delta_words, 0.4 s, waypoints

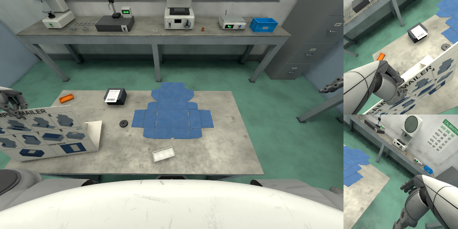R 563 297 247, 0 100 0, 0 0 100, 104, tips 9 -10 133, 25 112 135, 7 113 135, -11 113 131. L -647 408 272, 6 87 -49, 10 -50 -86, 0, tips 17 -43 133, 25 -56 134, 8 -56 135, -11 -55 130. Base. Head 0 56. Camera 677, 0 83 56, 100 0 0

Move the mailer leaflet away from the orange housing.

R right 0 tipaway 0 L left 22 up 11 near 4 ccw 12 open 1t505462478i494521489m497514492r500504498
